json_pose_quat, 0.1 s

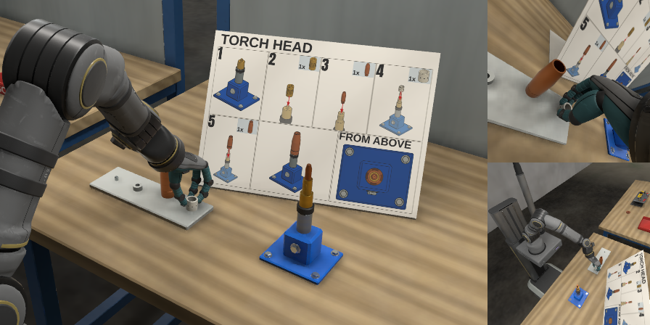R 551 106 30, 0 0 -100, 97 -25 0, 10, tips 13 27 104, 20 46 105, 5 54 105. Base. Camera -166 -500 660, 71 49 -51, 57 -82 2
{"arm": {"position": [0.551, 0.106, 0.030], "rotation": [0.002, 0.792, 0.611, 0.000], "gripper": 0.010, "thumb": [0.013, 0.027, 0.104], "index": [0.020, 0.046, 0.105], "middle": [0.005, 0.054, 0.105]}, "base": [0.000, 0.000, 0.000]}

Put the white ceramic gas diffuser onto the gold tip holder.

{"arm": {"gripper": 0.000, "thumb": [0.013, 0.035, 0.102], "index": [0.019, 0.044, 0.104], "middle": [0.005, 0.046, 0.102]}}
